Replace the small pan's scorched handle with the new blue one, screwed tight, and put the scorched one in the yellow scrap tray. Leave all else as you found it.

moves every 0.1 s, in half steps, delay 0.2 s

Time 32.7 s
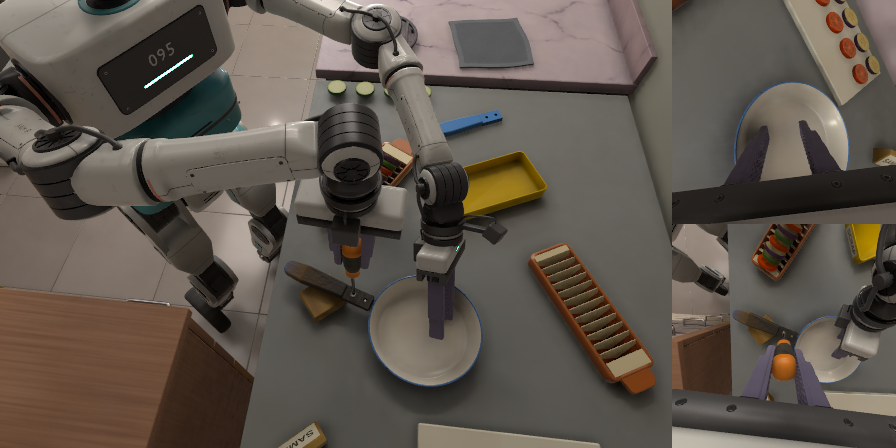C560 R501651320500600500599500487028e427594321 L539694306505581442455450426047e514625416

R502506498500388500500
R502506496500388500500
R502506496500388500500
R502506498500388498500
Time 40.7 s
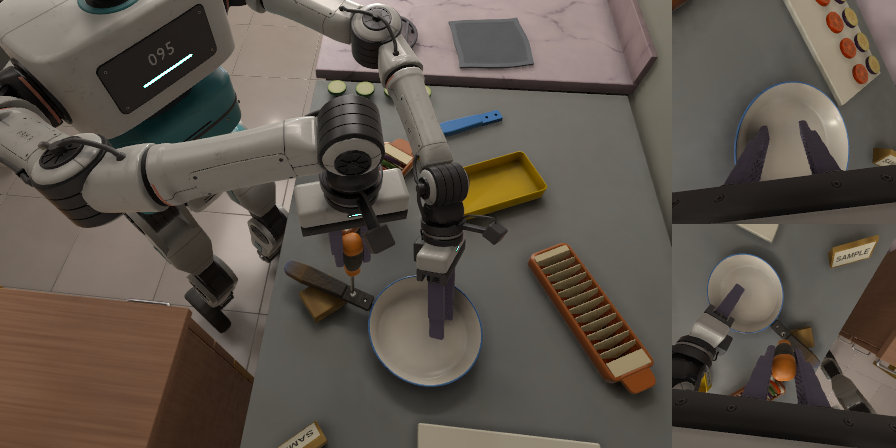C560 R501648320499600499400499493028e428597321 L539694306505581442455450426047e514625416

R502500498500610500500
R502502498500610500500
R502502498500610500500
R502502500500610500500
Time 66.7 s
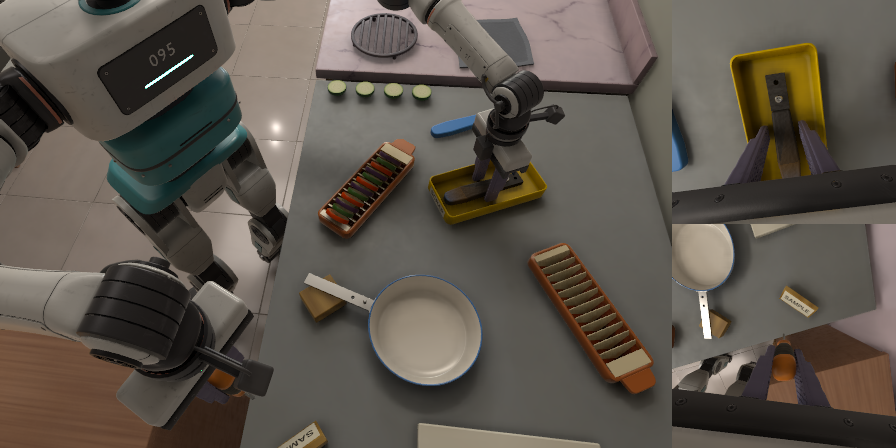C560 R461643275500600500446500416028e392597295 L573697383506600501528500404046e524613440

L554484514504500488496
L546492514502500490500
L530496510502500492500
hold
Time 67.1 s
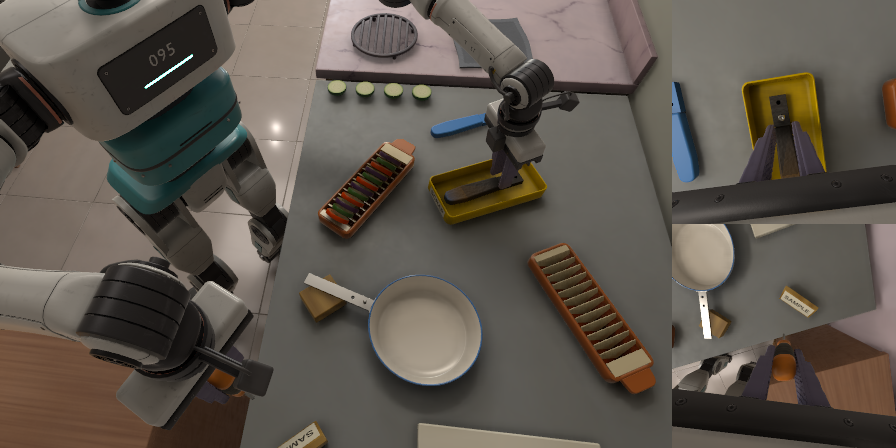C560 R461643275500600500446500416028e392597295 L582692386514599504528500404026e523611438

L504500500
hold
L500500500
hold
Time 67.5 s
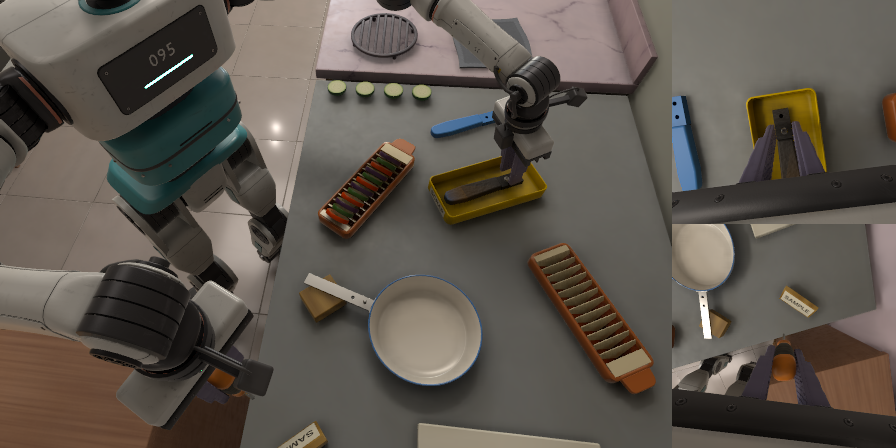C560 R461643275500600500446500416028e392597295 L586692387517598505528500404026e523612437

L500502500
L500508500
L500514502500498500500
L500516502
L500514502
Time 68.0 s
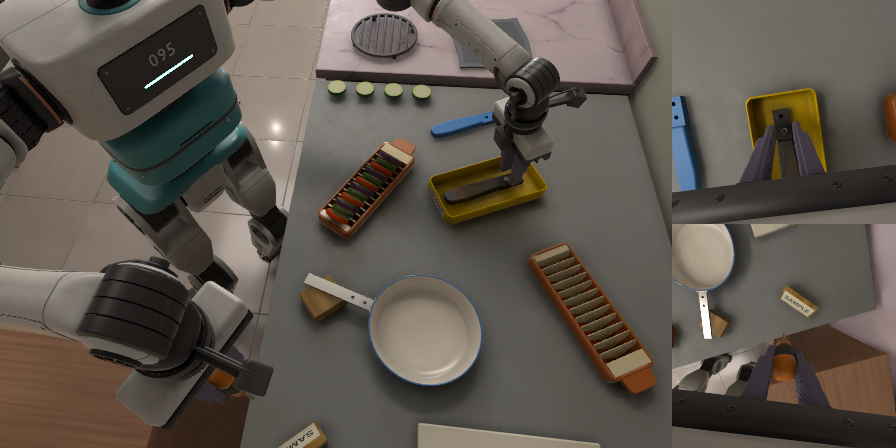C560 R461643275500600500446500416028e392597295 L586692387517598505528500404026e523612437

L500510500
hold
hold
L500500500500500500474
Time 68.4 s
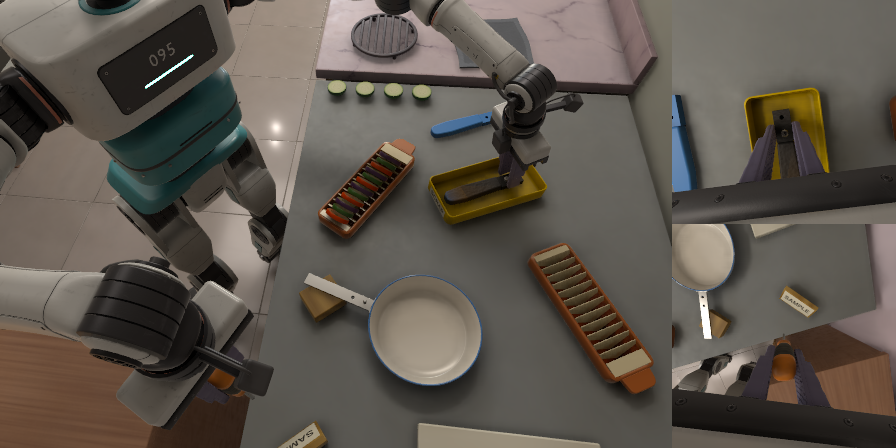C560 R461643275500600500446500416028e392597295 L586695387517598505529500404026e523614437

hold
L500500500
hold
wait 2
L500498500
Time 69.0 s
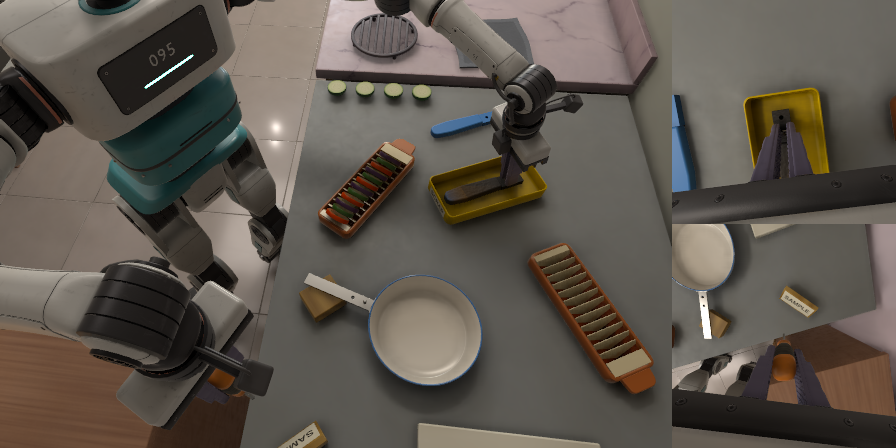C560 R461643275500600500446500416028e392597295 L586696387517598505529500404009e523614437

L500496500
L500492500
L500484500
L500480500
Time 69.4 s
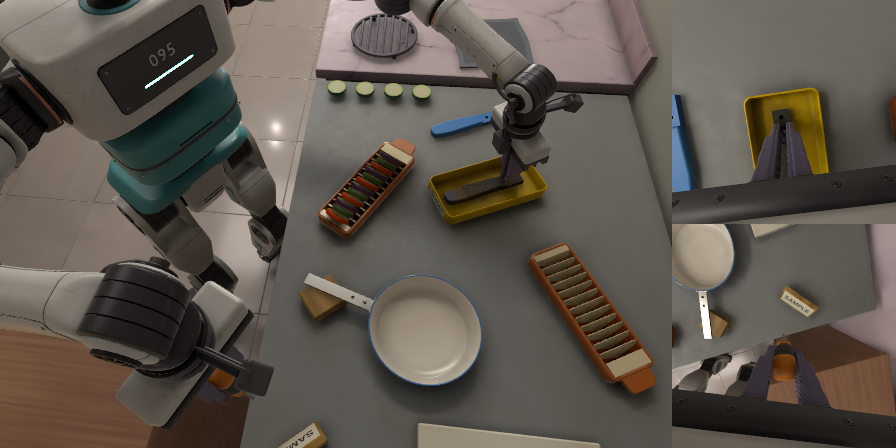C560 R461643275500600500446500416028e392597295 L586695387517598505529500404009e523614437

L500484500
L500490500
L500494500
hold
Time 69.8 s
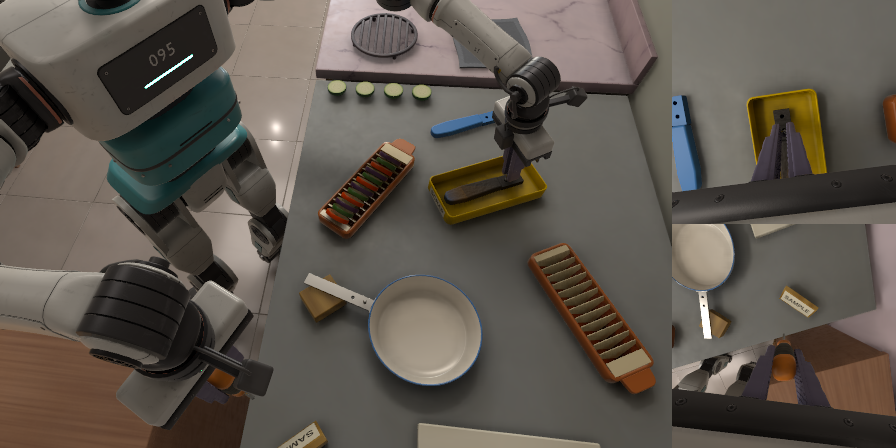C560 R461643275500600500446500416028e392597295 L586691387517598505529500404009e523612437

hold
hold
L500486506
L500472514
L500456530
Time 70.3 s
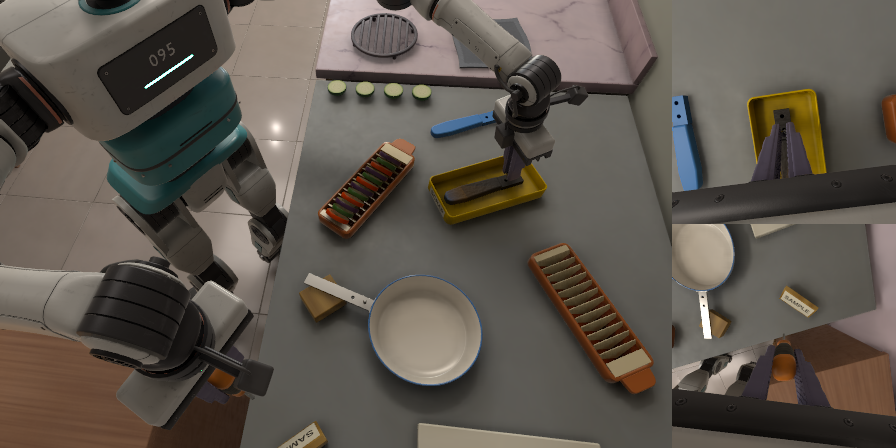C560 R461643275500600500446500416028e392597295 L586691387517598505529500404009e523612438

L500448550
L497460570
L497478588e501474588
L499492598500502502500
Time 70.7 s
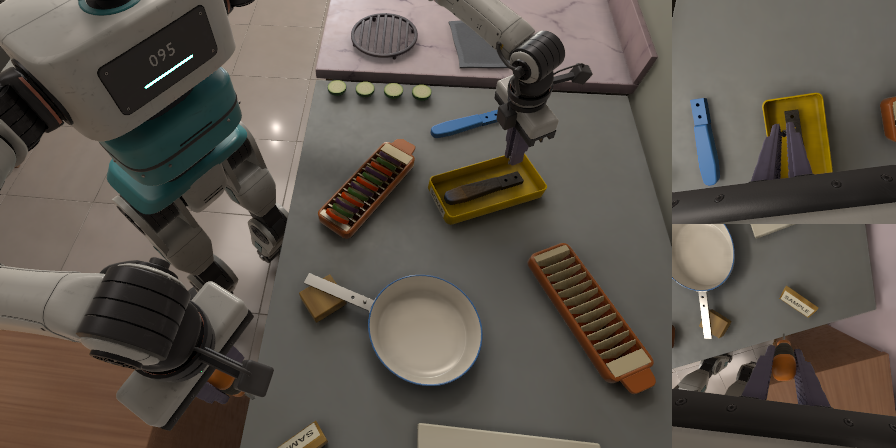C560 R461643275500600500446500416028e392597295 L586682394518598505529500404009e524606446

L499498602
L499502600
L499504590
L497506566
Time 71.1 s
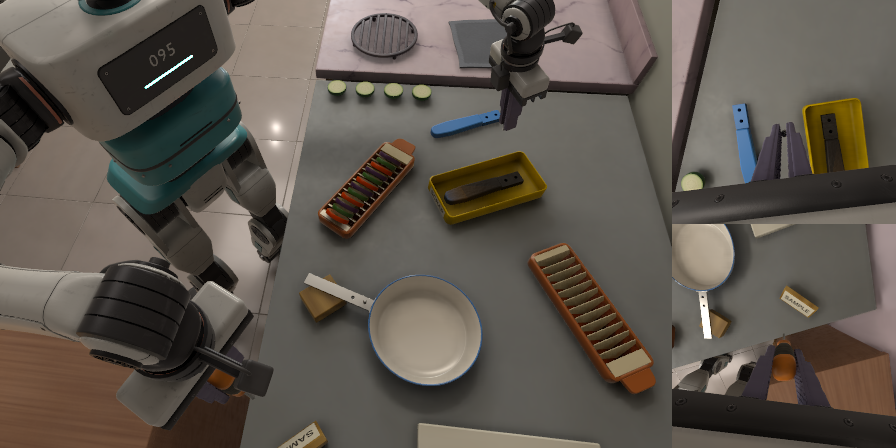C560 R461643275500600500446500416028e392597295 L585679414517598504528499404009e524603467

L500506542
L500504520
hold
hold
